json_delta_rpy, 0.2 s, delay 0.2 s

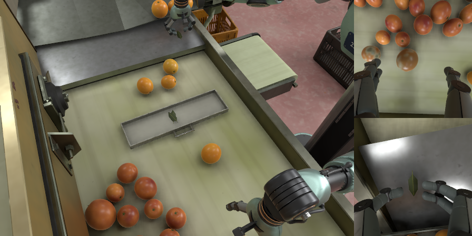R 469 -635 64, 0 -8 -100, 99 -15 1, 34, tips 0 -26 130, 12 25 131, -12 25 131. L 702 237 156, 16 0 -99, 0 -100 0, 126, tips 0 75 145, 12 -74 147, -12 -74 147. Camera 923 312 874, -24 -52 -82, -91 42 0

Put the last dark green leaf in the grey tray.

{"right": {"position": {"x": 0.0, "y": -0.5, "z": -5.4}}}
